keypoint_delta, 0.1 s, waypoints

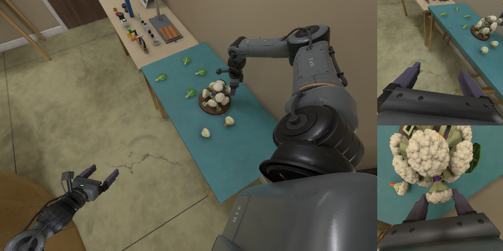R 267 770 594, 14 99 -2, 12 0 99, 60. L -348 661 94, 19 66 73, 98 -7 -19, 94. Base. Camera 918, 0 91 41, 100 0 0

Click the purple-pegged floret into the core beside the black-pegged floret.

R488510502500500509497500489 L500500500
